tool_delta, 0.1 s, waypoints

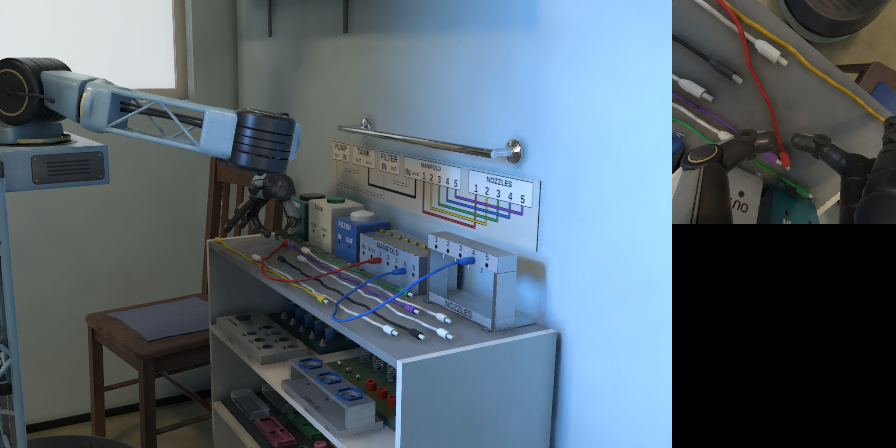R -159 454 1959, -1 100 1, -86 -2 51, 14, tips 0 -20 158, 30 124 157, 0 18 160, -30 124 157. Camera 491, 0 21 98, 100 0 0

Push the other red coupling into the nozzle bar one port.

R483499505500500500501t500499500i500500500m500500501r500501499
